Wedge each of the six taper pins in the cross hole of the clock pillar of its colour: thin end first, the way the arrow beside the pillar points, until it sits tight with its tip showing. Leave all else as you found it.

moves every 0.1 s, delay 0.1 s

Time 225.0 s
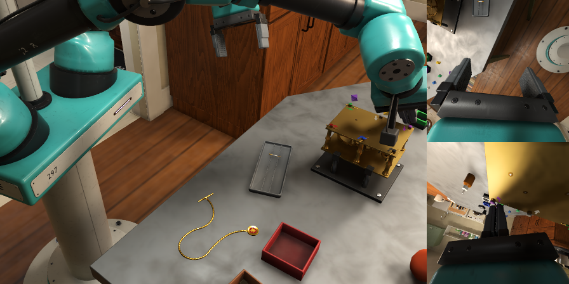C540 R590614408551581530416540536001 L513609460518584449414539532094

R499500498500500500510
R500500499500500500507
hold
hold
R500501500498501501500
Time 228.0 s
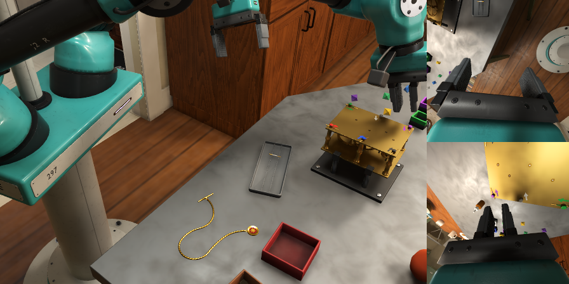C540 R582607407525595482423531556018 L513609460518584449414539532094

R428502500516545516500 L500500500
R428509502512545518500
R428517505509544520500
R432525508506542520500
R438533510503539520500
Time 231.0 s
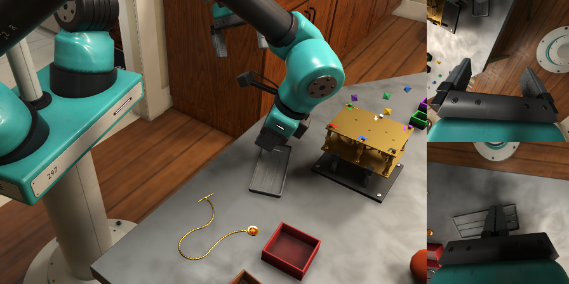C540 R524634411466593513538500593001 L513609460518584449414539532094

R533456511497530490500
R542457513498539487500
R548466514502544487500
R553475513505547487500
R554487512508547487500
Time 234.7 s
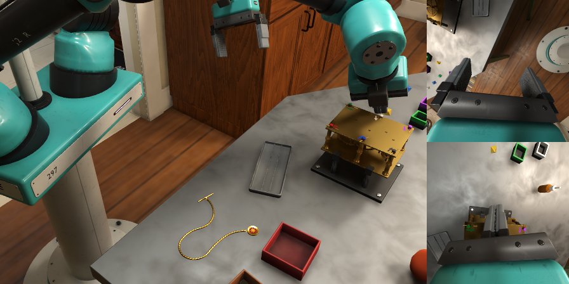C540 R579615416539587530590470469001 L513609460518584449414539532094

R500500500
hold
R500500500500501500500
R502501503496505502500
R503502505491509504500
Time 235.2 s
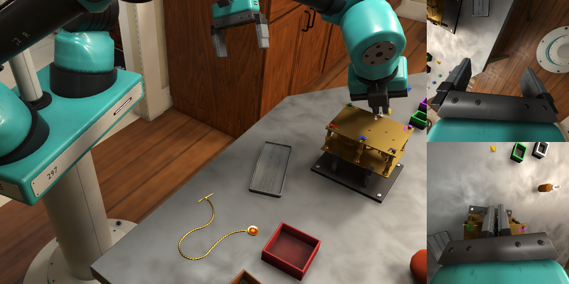C540 R579615416539587529590470468006 L513609460518584449414539532094

R503503505489512505500
R503502501488514506494
R503502499489514505500
R502502499490512504500
R500501498494507503500
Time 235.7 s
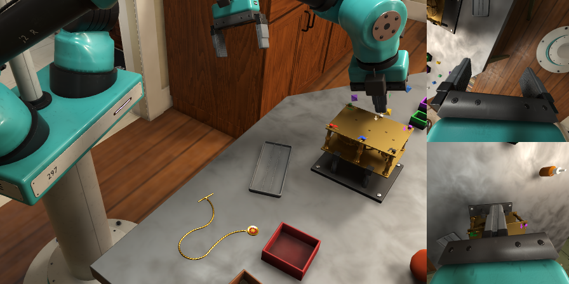C540 R580616417534594502584471454000 L513609460518584449414539532094

R499501496
R498501494
R497501493
R496501491
R496501490 L500500500
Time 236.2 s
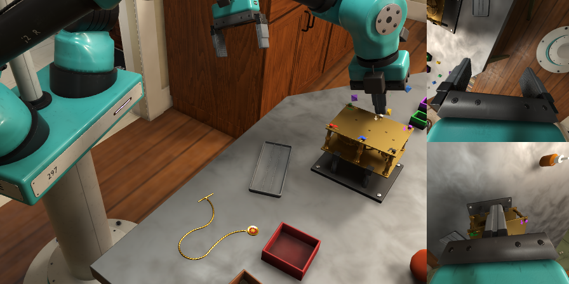C540 R580616415532595497582470451000 L513609460518584449414539532094

R496501490
R495502489
L500500500
hold
R495502490498501502500
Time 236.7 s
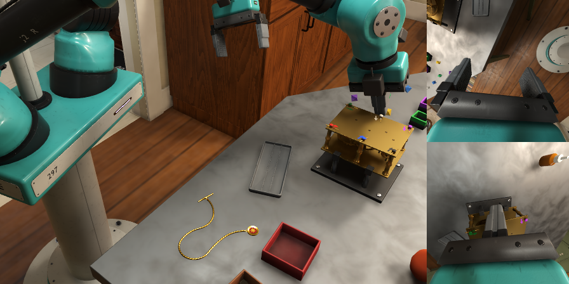C540 R580616415534594499582470452000 L513609461518584449414539532094

hold
R495502489
R495502488498504502500
R496502487498507502500
R495502486499508502500 L499499499
R495502486499507502500
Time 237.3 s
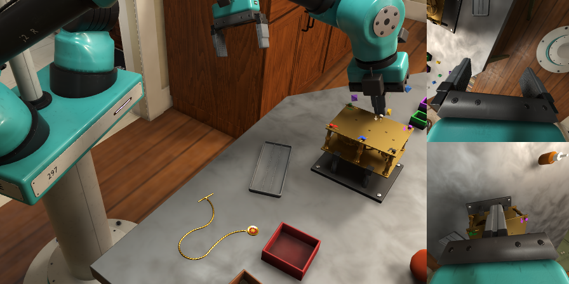C540 R580616415534594497580470448000 L513609461518584449414539532094

L500500499
hold
hold
hold
R497501495497497503500
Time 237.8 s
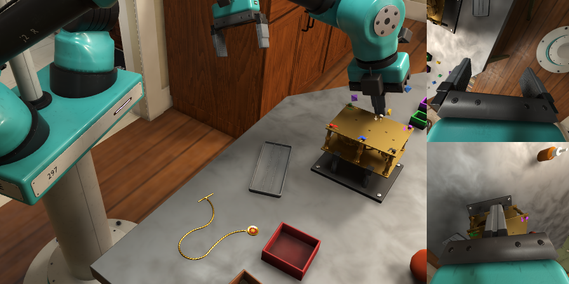C540 R580616415534594497578470445000 L513609461518584448414539532094

R500499503497493503500
R497492506498495502500
R493485508499498501540 L500500500
R490480510499500500540
R490480511499500500540 L500500500
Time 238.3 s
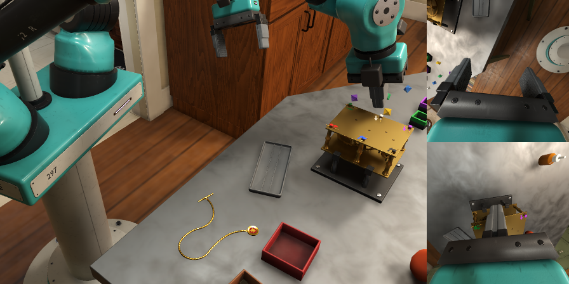C540 R577611418532595497582470451007 L513609460518584449414539532094

R490478511500500500540
R490481509
R491484508 L500500500
R494490505
R498494502
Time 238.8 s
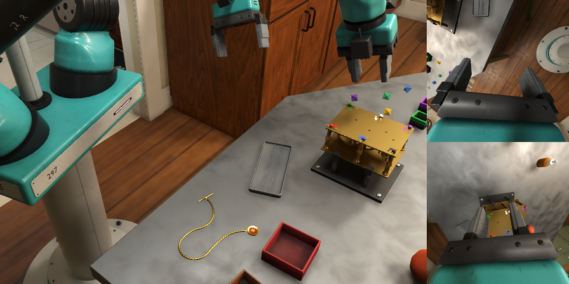C540 R572601423532595497582470451047 L513609460518584449414539532094

hold
hold
hold
hold
hold
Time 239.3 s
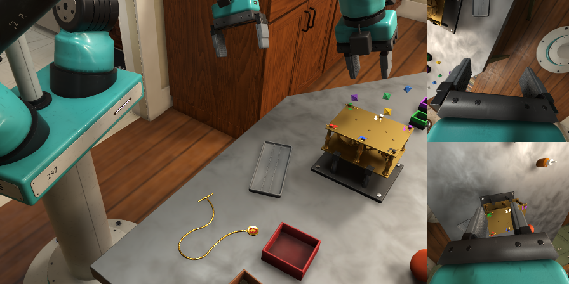C540 R572601423532595497582470451047 L513609460518584449414539532094

hold
hold
hold
hold
hold
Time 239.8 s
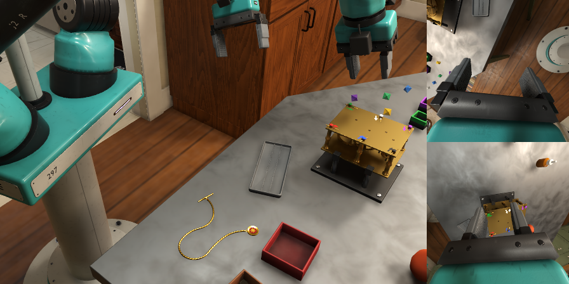C540 R572601423532595497582470451047 L513609460518584449414539532094

done
